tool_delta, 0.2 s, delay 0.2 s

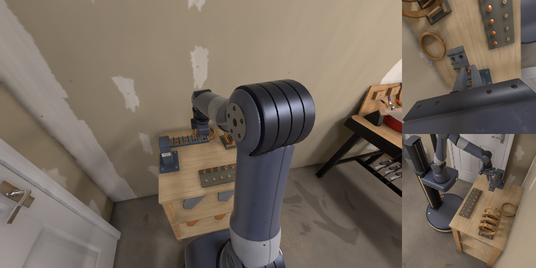R -1 494 520, -4 98 21, 16 21 -96, 13. Base. Head -10 43. Camera 711, 0 68 73, 100 0 0

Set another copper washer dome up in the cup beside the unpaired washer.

R474486522501499496487 B500500500
